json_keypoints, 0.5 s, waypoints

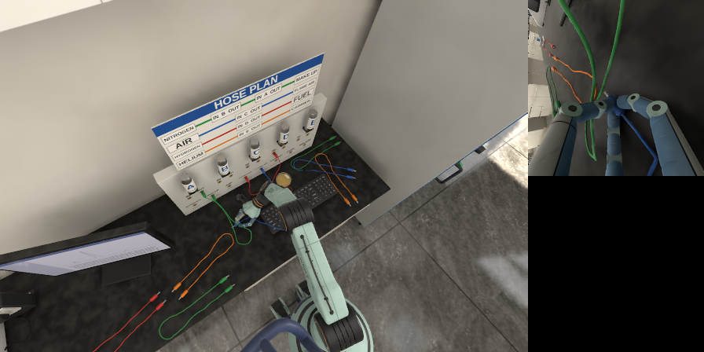R 532 75 14, -3 76 -65, 2 -65 -76, 9, tips 0 -12 143, 13 3 144, -13 3 144. Base. Camera 168 169 1216, 39 -26 -89, -54 -84 1
{"arm": {"points": [535.3, -15.9, 91.8, 531.2, 84.8, 25.1, 531.8, 65.8, 2.8], "thumb": [0.0, -11.6, 143.3], "index": [12.7, 2.9, 144.2], "middle": [-12.9, 3.3, 144.2]}, "base": [0.0, 0.0, 0.000]}

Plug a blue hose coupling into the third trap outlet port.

{"arm": {"points": [537.0, -58.2, 118.9, 532.9, 39.4, 48.5, 533.4, 26.4, 33.3], "thumb": [0.0, -7.6, 141.9], "index": [0.7, 0.9, 139.2], "middle": [-0.9, 0.5, 139.3]}}
